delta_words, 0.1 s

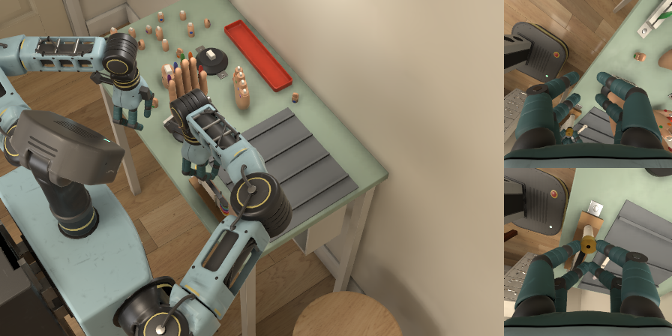R -112 1363 849, 8 100 -5, 55 0 83, 16, tips 18 -15 130, 19 17 130, -19 5 130, -19 -4 130. L -279 1327 974, 0 100 0, 35 0 94, 23, tips 19 20 131, 19 -20 131, -19 -20 131, -19 19 131. Base. Camera 2227, 0 85 53, 100 1 0

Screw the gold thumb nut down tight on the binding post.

R left 2 near 2 cw 8 close 15t500529483i499456467m500461466r500538466 L right 0t500500500i500500500m500501500r500500500 B500500500
